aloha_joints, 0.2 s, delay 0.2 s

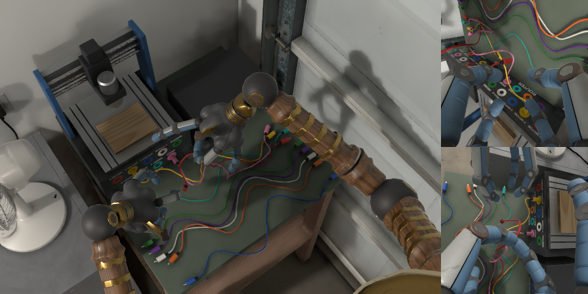R joints 41 46 -53 97 64 -91 72, 775 -147 1084, 24 53 -81, 80 -58 -15, 0, tips 0 -7 166, 116 0 177, 0 7 165, -116 0 177. L joints 9 28 -23 93 42 -88 -7, 770 -14 990, 27 -61 -75, -78 32 -54, 62, tips 0 41 179, 40 0 179, 0 -41 178, -41 0 179. Torso joints 448. Base. Camera 156 168 2301, 42 -27 -87, -58 -82 -3
[0.156, 0.482, -0.398, 1.619, 0.731, -1.537, -0.114, 0.32, 0.000, 0.041, 0.179, 0.040, 0.000, 0.179, 0.000, -0.041, 0.178, -0.041, 0.000, 0.179, 0.716, 0.805, -0.933, 1.688, 1.111, -1.592, 1.249, 0.00, 0.000, -0.007, 0.166, 0.116, 0.000, 0.177, 0.000, 0.007, 0.165, -0.116, 0.000, 0.177, 0.448, 0.000, 0.000, 0.000]

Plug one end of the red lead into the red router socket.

[0.132, 0.481, -0.337, 1.519, 0.870, -1.426, -0.111, 0.32, 0.000, 0.041, 0.179, 0.041, 0.000, 0.179, 0.000, -0.041, 0.178, -0.041, 0.000, 0.179, 0.717, 0.803, -0.932, 1.689, 1.112, -1.592, 1.248, 0.00, 0.000, 0.004, 0.156, 0.116, 0.000, 0.177, 0.000, -0.008, 0.154, -0.116, 0.000, 0.177, 0.448, 0.000, 0.000, 0.000]
